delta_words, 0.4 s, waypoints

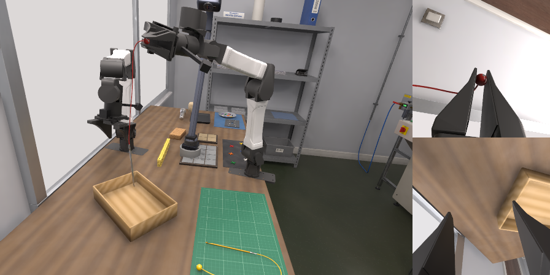R -293 360 798, -5 99 -15, 95 1 -30, 75. L -129 12 545, -63 -9 -77, 21 -98 -6, 12. Camera 511, 3 38 92, 100 -9 0

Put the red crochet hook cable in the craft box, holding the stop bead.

R right 0 L left 7 down 2 near 3 tipnear 1 tipleft 1 close 3
